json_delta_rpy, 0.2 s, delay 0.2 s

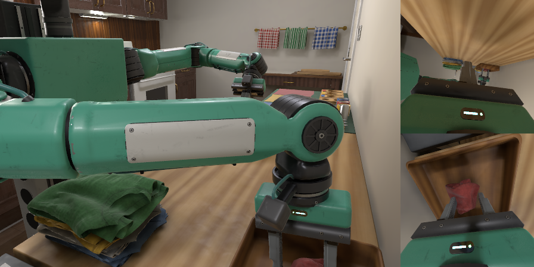R 768 -243 49, 11 0 -99, -99 0 -11, 54. L 500 318 134, 0 -77 -64, 100 1 0, 0. Base. Camera 773 -576 352, -41 85 -32, 90 43 -1

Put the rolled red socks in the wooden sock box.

{"right": {"position": {"x": -0.9, "y": 0.4, "z": 11.3}, "grip": 0.52}}
